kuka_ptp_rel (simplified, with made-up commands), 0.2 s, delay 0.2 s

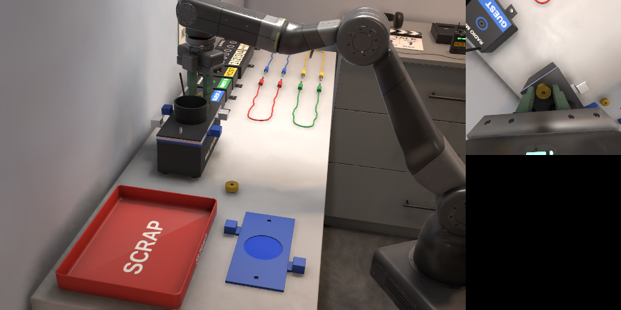R joints -54 45 35 0 100 -64, 482 479 969, 0 0 -100, -88 -48 0, 37. Torso joints 265. Base. Camera -682 848 1483, 81 -32 -48, -35 -94 5

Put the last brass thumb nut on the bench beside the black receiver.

PTP_REL {A1 0.03, A2 -0.14, A3 0.23, A4 0.04, A5 -0.07, A6 23.57}
